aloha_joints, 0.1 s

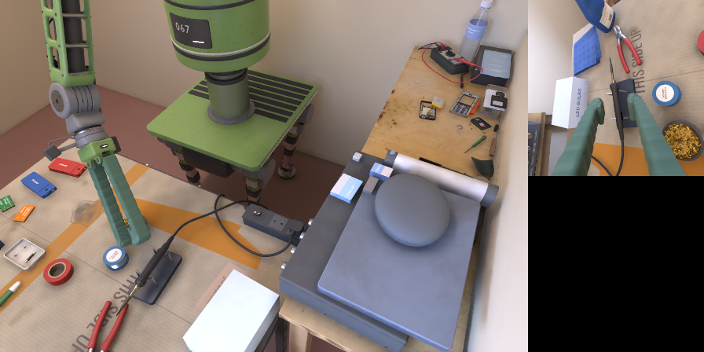R joints -5 72 85 102 33 91, 789 233 116, 39 57 -73, 11 -81 -58, 45. Torso joints 43. Camera 1035 729 783, -59 -35 -73, -47 88 -4
[-0.088, 1.252, 1.482, 1.782, 0.573, 1.592, 0.32, 0.043]

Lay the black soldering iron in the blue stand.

[-0.054, 1.182, 1.545, 1.722, 0.587, 1.621, 0.32, 0.043]
